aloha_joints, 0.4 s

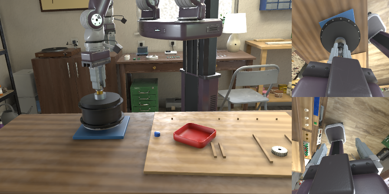R joints -9 3 44 117 0 17 9, 317 -149 247, 0 0 -100, 0 -100 0, 94. L joints 8 44 26 79 1 30 -68, 498 247 175, 0 -1 -100, -86 -51 0, 18. Torso joints 875. Base. Camera 725 1093 412, -41 -85 -32, -89 45 -4
[0.137, 0.767, 0.454, 1.384, 0.021, 0.532, -1.193, 0.19, -0.155, 0.050, 0.761, 2.038, 0.000, 0.292, 0.155, 1.00, 0.875, 0.000, 0.000, 0.000]

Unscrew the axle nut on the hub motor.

[0.134, 0.769, 0.453, 1.380, 0.007, 0.543, -0.268, 0.00, -0.156, 0.050, 0.761, 2.039, 0.000, 0.292, 0.156, 1.00, 0.875, 0.000, 0.000, 0.000]
